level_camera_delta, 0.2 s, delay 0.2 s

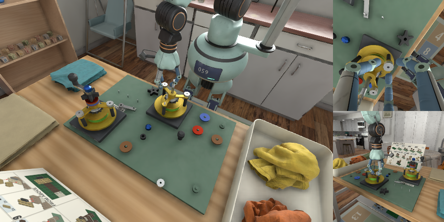R 27 429 535, 0 100 -1, 55 1 84, 40, tips 0 -28 146, 24 14 147, -24 14 146. Base. Camera 553, 6 75 66, 100 -8 0

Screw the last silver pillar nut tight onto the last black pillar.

R493443489500488500501t500499499i500500500m499500499 B500500500
